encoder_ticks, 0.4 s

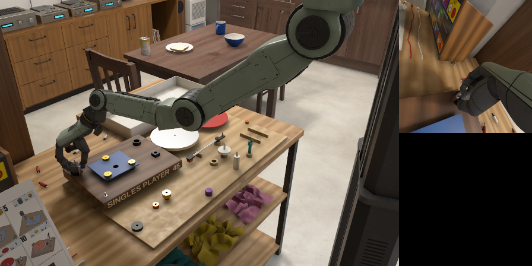R joints 10 43 45 24 -58 -42, 816 -48 92, 0 0 -100, 91 41 0, 23, tips 20 33 149, 31 76 149, 7 75 150, -14 51 68. Torso joints 734. Base. Camera 56 831 869, 28 -81 -52, -94 -33 0
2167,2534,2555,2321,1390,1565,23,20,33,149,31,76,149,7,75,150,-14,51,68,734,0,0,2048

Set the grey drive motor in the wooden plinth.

2168,2536,2550,2325,1390,1557,26,20,31,149,31,77,149,7,76,150,-14,51,68,734,0,0,2048
